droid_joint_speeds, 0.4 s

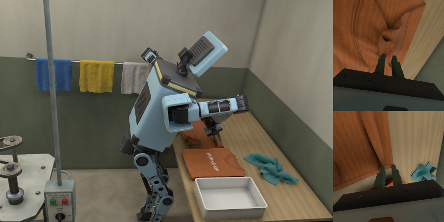R joints 121 0 -130 120 -130 68 44, 391 -11 861, 51 1 -86, 86 1 51, 18. L joints 86 112 -106 137 39 -33 -39, 295 459 877, 52 -3 -85, 85 1 52, 18. Torso joints 458. Base. Camera -342 -1659 1981, 19 86 -47, 98 -15 11

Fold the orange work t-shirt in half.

[0.09, 0.14, 0.08, -0.23, 0.56, -0.37, -0.58, 0.88, -0.12, -0.30, 0.55, -0.24, 0.90, -0.52, -0.49, 0.88, 0.001, 0.000, 0.000, 0.000]
